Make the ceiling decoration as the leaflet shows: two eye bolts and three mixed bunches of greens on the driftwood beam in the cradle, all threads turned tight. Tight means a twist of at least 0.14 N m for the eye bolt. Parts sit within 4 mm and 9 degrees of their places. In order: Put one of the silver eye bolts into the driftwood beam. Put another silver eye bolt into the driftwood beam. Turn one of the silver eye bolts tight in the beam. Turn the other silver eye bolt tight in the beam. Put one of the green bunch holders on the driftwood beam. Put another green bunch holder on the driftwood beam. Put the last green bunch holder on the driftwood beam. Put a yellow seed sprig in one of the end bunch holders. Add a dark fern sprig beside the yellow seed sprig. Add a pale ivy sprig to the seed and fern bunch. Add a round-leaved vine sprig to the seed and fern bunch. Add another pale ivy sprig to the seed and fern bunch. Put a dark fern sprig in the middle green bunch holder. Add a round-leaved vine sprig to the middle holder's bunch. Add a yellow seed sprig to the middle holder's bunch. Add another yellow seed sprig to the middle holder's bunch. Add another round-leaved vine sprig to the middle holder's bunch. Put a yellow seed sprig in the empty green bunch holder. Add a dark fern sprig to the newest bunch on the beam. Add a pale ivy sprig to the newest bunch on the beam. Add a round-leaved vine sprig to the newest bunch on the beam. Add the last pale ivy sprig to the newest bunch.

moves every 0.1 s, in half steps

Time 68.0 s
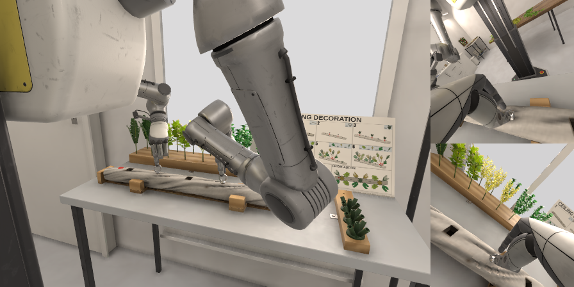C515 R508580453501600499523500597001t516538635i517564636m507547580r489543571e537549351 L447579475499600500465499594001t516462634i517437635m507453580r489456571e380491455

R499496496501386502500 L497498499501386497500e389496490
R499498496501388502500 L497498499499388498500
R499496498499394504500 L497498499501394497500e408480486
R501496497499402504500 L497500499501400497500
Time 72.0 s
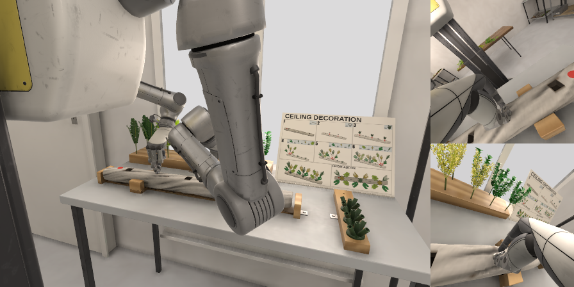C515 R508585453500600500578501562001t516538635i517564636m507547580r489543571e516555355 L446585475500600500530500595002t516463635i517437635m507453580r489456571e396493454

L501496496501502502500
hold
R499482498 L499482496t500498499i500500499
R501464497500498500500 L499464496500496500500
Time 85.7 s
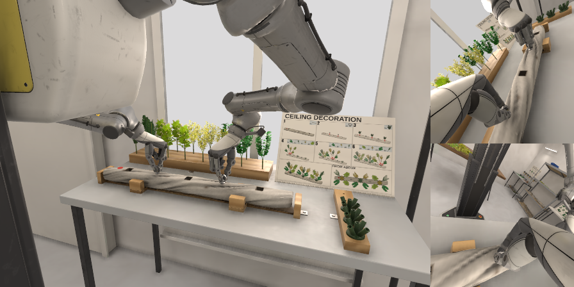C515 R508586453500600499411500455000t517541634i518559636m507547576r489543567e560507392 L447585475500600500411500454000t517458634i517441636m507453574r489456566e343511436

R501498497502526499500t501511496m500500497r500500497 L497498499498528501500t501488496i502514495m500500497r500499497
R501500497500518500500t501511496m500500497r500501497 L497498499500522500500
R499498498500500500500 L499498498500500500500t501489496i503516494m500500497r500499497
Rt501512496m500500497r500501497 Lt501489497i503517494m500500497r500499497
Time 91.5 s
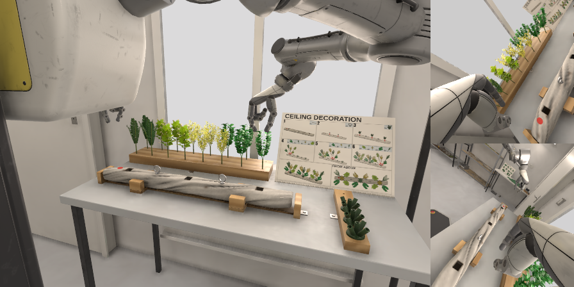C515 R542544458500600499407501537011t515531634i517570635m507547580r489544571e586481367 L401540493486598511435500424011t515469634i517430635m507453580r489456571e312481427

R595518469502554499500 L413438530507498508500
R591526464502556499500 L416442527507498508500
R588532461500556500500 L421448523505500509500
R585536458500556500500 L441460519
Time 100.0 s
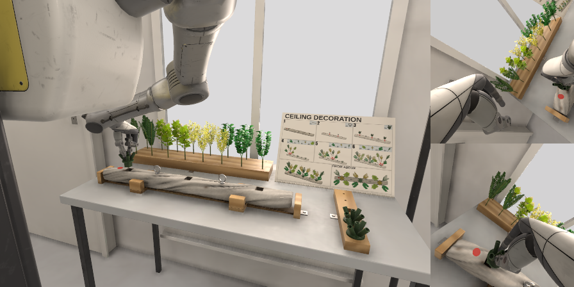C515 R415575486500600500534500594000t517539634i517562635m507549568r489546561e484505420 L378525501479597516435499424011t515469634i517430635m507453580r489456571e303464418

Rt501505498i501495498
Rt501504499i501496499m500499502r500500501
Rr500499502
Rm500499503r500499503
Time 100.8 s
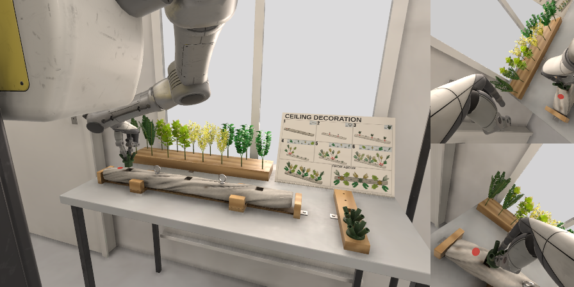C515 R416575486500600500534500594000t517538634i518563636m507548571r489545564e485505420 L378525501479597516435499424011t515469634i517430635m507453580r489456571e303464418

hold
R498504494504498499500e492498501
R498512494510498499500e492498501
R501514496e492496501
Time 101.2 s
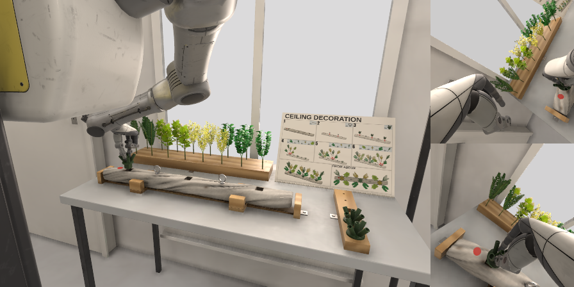C515 R415577486501600504533496594001t517538634i518563636m507548571r489545564e485504420 L378525501479597516435499424011t515469634i517430635m507453580r489456571e303464418

R503510497e490494501
R503512497e489496500
R501516497e487506494 L501498497
R501518497
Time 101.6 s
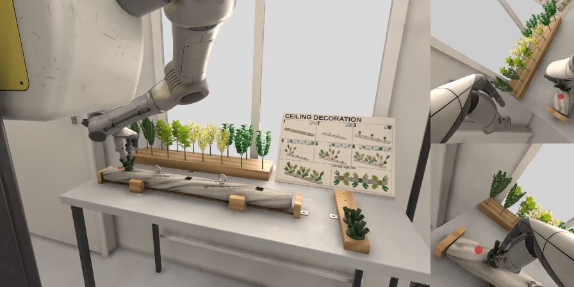C515 R415581486501600504533496594001t517538634i518563636m507548571r489545564e483504420 L378525501479597516435499424011t515469634i517430635m507453580r489456571e303464418

R502518495
R503516497
R501512497
Ri500494498
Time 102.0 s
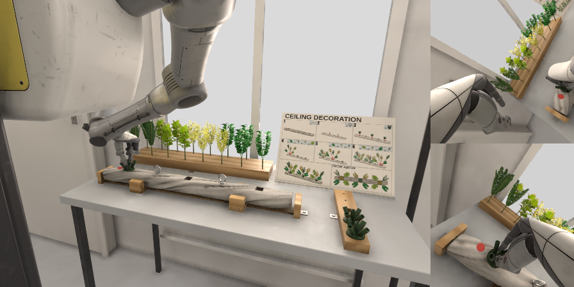C515 R416584486501600504533496594000t517538634i518563636m507548571r489545564e482506419 L378525501479597516435499424011t515469634i517430635m507453580r489456571e303464418

Rt502505499
Rt502505499
Rt502506498i501494498r500500499
Rt501504499i500495499
Rt500501500i500498500r500501500
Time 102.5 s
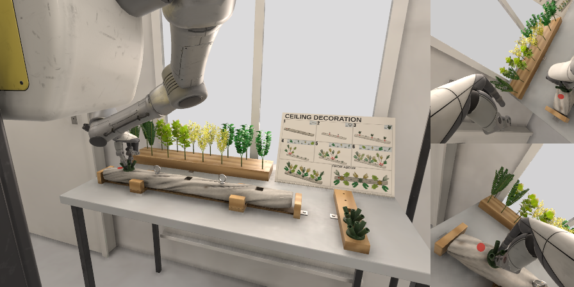C515 R415584486501600504533496594000t517539634i517563636m507548571r489545563e482506419 L378525501479597516435499424011t515469634i517430635m507453580r489456571e303464418

Rt500499500i500501500r500500501
hold
Rt500499500
Rt500498500i500501500
Rt499496500i499503500
Rt499493500i499507500m500500502r500499502
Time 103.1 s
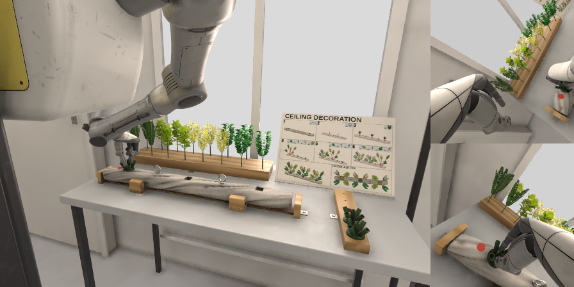C515 R415584486501600504533496594005t516535634i517565636m507548572r489545564e482506419 L378525501479597516435499424011t515469634i517430635m507453580r489456571e303464418

Rm500498504r500499505
Rt500498500i500503500m500498504r500499505
R503496497m500499504r500499505
R503484497
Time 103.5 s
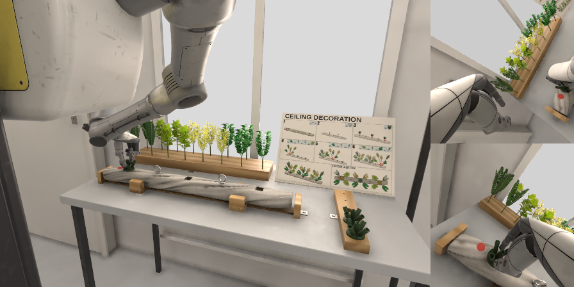C515 R416584486501600504533496594010t515532634i517570636m507546577r489543570e482507419 L378525501479597516435499424011t515469634i517430635m507453580r489456571e303464418

R505466496m500500502
R517446494m500500502e528472520
R535434492m500501502e549454530
R561438487e573454527
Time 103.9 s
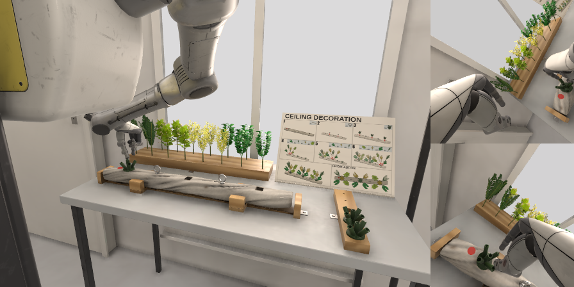C515 R420573485501600505533495594010t515532634i517570636m507546579r489543571e489501422 L378525501480597516435499424011t515469634i517430635m507453580r489456571e303464418

R585450483m499501502e591466517
R600464478e601478505
R605472474e605480497
R605480472
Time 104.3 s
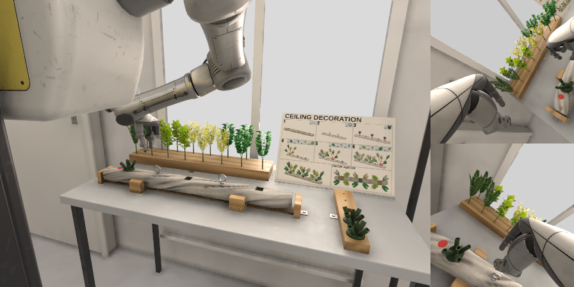C515 R440566480500600505533495594010t515532634i517570636m506547580r489543571e511495424 L378525501479597516435499424011t515469634i517430635m507453580r489456571e303464418

R606484471
R606486469e598484476
R607490467e596480473
R606492465497500499500e594480467
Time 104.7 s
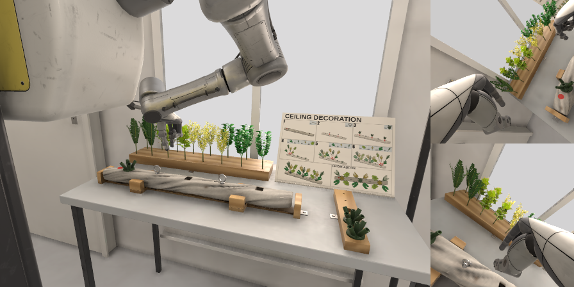C515 R459564475500600505533495594010t515532634i517570636m506547580r489543571e532492419 L378525501480597516435499424011t515469634i517430635m507453580r489456571e303464418

R606494463e592482459
R606494463e590480454
R605498461497500499500e586482449
R605498461e582482444
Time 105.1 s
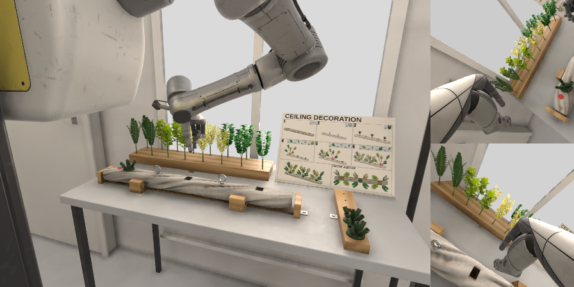C515 R484563467501600504533496594010t515532634i517570636m506547580r489543571e552488409 L378525501480597516435499424011t515469634i517430635m507453580r489456571e303464418

R603500460498500501500e579476441
R602502458e575476436
R602502458498502501500e570476433
R601504456e566476428
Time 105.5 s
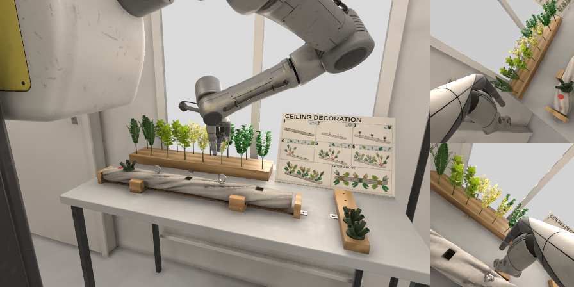C515 R505563459500600503533497594010t515532634i517570636m506547580r489543571e569483395 L378525501480597516435499424011t515469634i517430635m507453580r489456571e303464418

R601504456497500499500e561474426
R601506454e558472423
R600508452498500501500e551474421
R600508452e547470418
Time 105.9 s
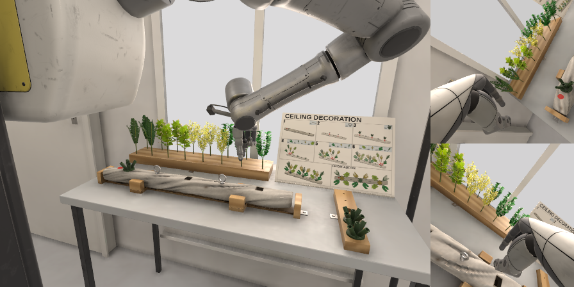C515 R526565449501600501533499594010t515532634i517570636m506547580r489543571e581478379 L378525501479597516435499424011t515469634i517430635m507453580r489456571e303464418

R600508452498502501500e540470420
R597510451e534470422
R597512449498500501500e529468424
R596514447
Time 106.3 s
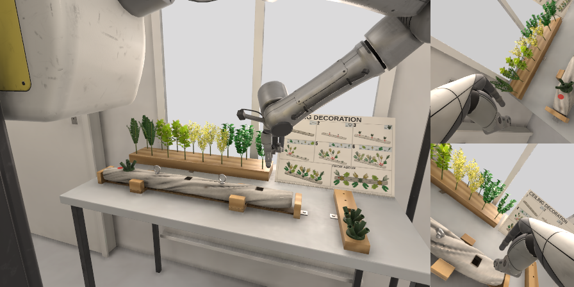C515 R544567440500600500533500594010t515532634i517570636m506547580r489543571e589471361 L378525501479597516435499424011t515469634i517430635m507453580r489456571e303464418

R597514449
R594514448
R593516446
R591520445e507482447
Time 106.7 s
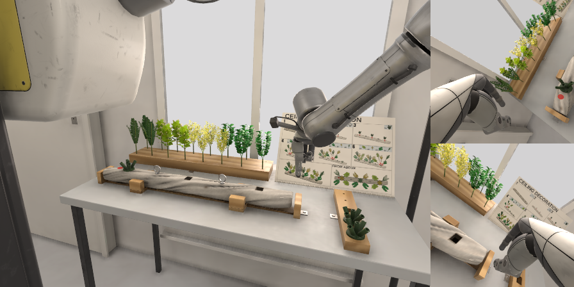C515 R564570430500600500533500594010t515532634i517570636m506547580r489543571e593466346 L378525501479597516435499424011t515469634i517430635m507453580r489456571e303464418

R591520445
R591522445
R590526443
R584530443
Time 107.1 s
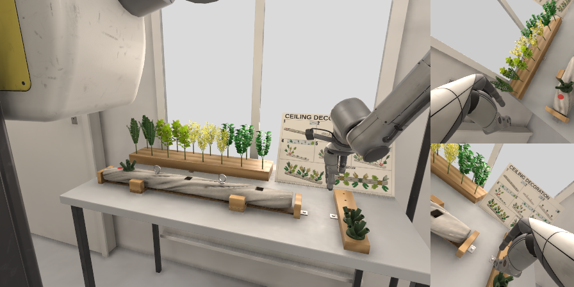C515 R586576417500600500533500594010t515532634i517570636m506547580r489543571e593464334 L378525501479597516435499424011t515469634i517430635m507453580r489456571e303464418

R578534445
R563542455
R546550467
R523554481
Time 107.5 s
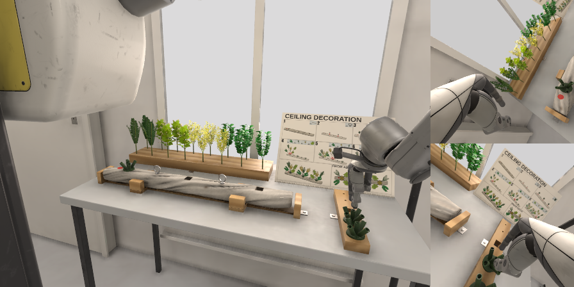C515 R597584409500600500533500594010t515532634i517570636m506547580r489543571e593470327 L378525501479597516435499424011t515469634i517430635m507453580r489456571e303464418

R507550491e496548506
R499538498e496534508
R498524501
hold
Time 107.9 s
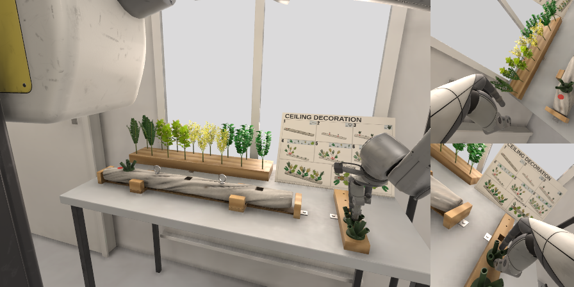C515 R599593408500600500533500594010t515532634i517570636m506547580r489543571e592478327 L378525501479597516435499424011t515469634i517430635m507453580r489456571e303464418

R499500496
hold
R499498498
hold
hold
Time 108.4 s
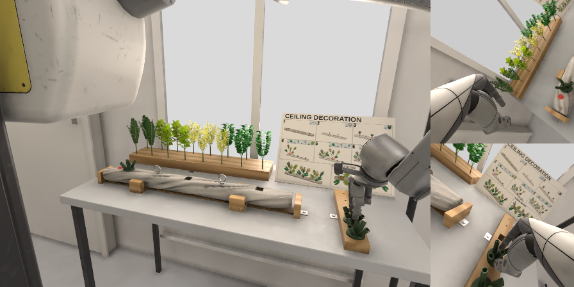C515 R599594408500600500533500594010t515532634i517570636m506547580r489543571e592478327 L378525501479597516435499424011t515469634i517430635m507453580r489456571e303464418

R498498501
R496498501
hold
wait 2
Rt500503500i500496500
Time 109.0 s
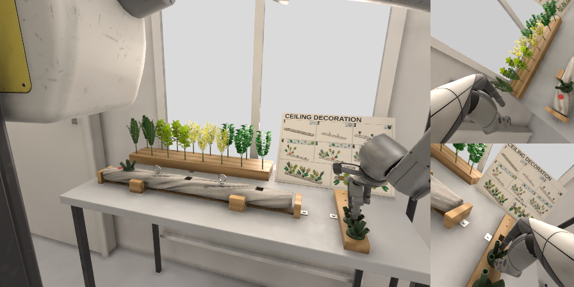C515 R598594409500600500533500594010t515532634i517570636m506547580r489543571e592478327 L378525501479597516435499424011t515469634i517430635m507453580r489456571e303464418

Rt501504500i500494500
Ri500494500
Rt501504500i501494500
Ri501494500
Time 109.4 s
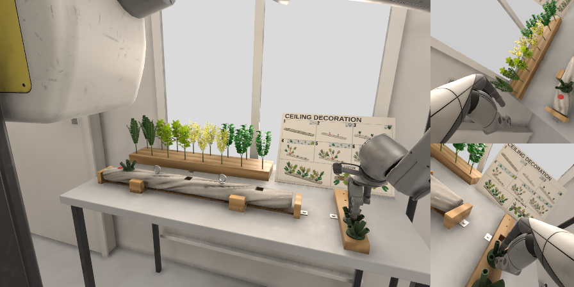C515 R598594409500600500533500594003t516536634i517564636m506547580r489543571e592478327 L378525501479597516435499424011t515469634i517430635m507453580r489456571e303464418

Rt501503500i501494500
Rt500502500i500496499
Rt501506498i501493497m500500498r500500499
Rt501511496i502489495m501500496r500500497
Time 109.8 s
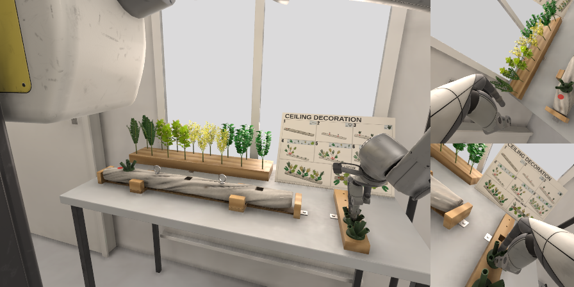C515 R598594409500600500533500594002t516536635i517561636m506547580r489543571e592478327 L378525501479597516436499424011t515469634i517430635m507453580r489456571e303464418

Rt501512496
R499492498t501512496i502488496m500500497r500500497
R499482498t501511497m500500497r500500497
R492466503t501511497m500500497r500500497
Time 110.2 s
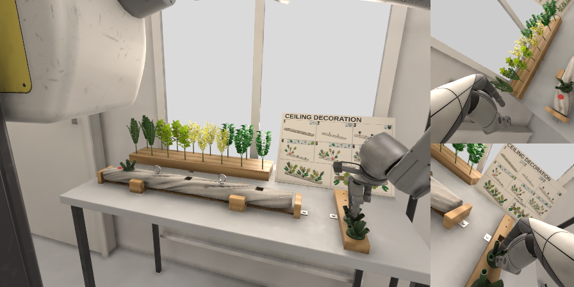C515 R598593409500600500534500594000t516538634i518561636m507547576r489543567e592477327 L378525501479597516435499424011t515469634i517430635m507453580r489456571e303464418

R481448511t501511497m500500497r500500497
R464440525t501511497m500500497r500501497
R444444539
R426452549t501510497i501491497m500500497r500501497
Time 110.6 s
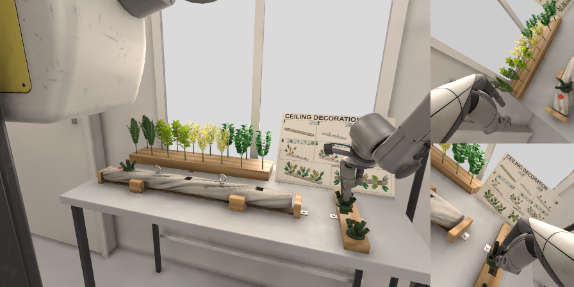C515 R591582414500600500534500594000t516537634i518560636m507547572r489544563e593467331 L378525501479596516436499424011t515469634i517430635m507453580r489456571e303464418

R415458555t501506498i500494498m500500497r500501498e501478557
R410462557t501505499i500495499m500501498r500502499e498492562
R408464558t501506498i501494498m500501500r500501501e497500563
R407468556t501508498i501492497
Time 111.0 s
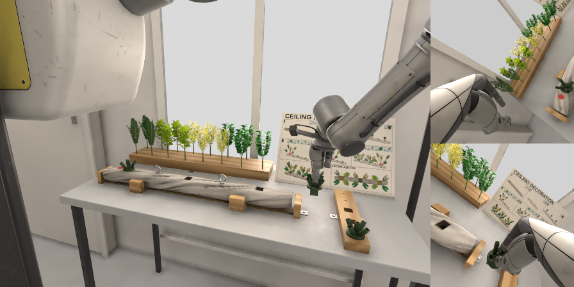C515 R576574424500600500534500594001t516537634i517561636m507548569r489546561e593464342 L378525501479597516435499424011t515469634i517430635m507453580r489456571e303464418

R407470554
R404472553t501510498i501491497m500500499r499500499
R403476551t501511497i502490497m500500498r499501498
R405478550t501511496i502489496e480518581
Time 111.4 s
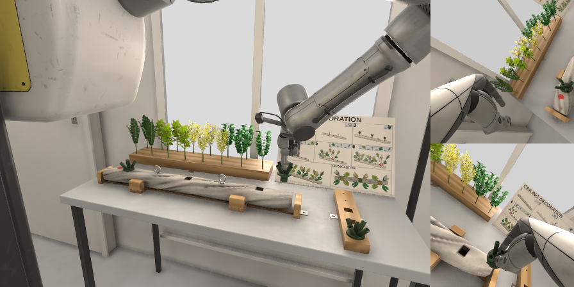C515 R556569436500600500534500594001t516537634i517561636m507548570r489546562e591468355 L378525501479597516436499424011t515469634i517430635m507453580r489456571e303464418

R403478549t501511497i502488496e475520585
R400480548t501509497i501490496e468522590
R397482545t501508498i501491497e463524589
R396484543t501507498i501493498e457526589
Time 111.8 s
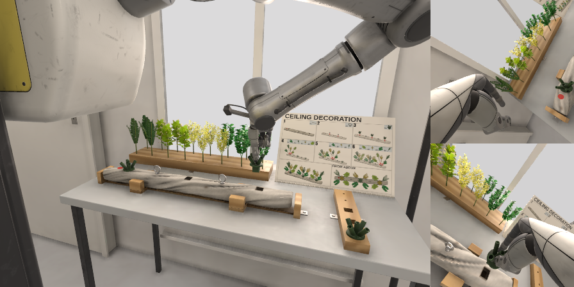C515 R532564448500600500534500594001t516537634i517561636m507548568r488547560e585472373 L378525501479597516436499424011t515469634i517430635m507453580r489456571e303464418

R397486540t501509497i501492497e450530587
R397490540500500500500t501507498i501492498e444528587
R396492536t501508498i502491497e439528585
R397498532t501510497i502490496e435528580
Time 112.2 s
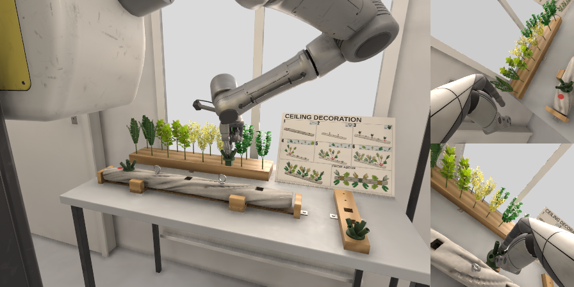C515 R511562457500600500534500594001t516537634i517561636m507548568r488547560e574478391 L378525501479597516436499424011t515469634i517430635m507453580r489456571e303464418

R397502527t501511497i502489496e429530576
R399508525t501510497i501491497e423532571
R401518520t501506498i501494498e421536564
R412530514m500500501r500499501
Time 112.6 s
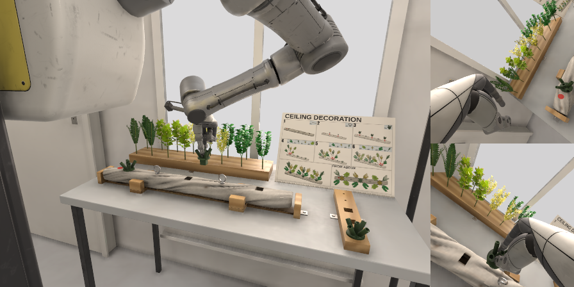C515 R489565462500600499534500594001t516538634i518561636m507548568r488547560e558485406 L378525501479597516436499424011t515469634i517430635m507453580r489456571e303464418

R427542509t501507498i501493498m500500502r501499502
R448546503t501508498i501492498m500500501
R474538498t501509497i501491497r500501500
R491524499t501510497i501489496m500500499r500501499
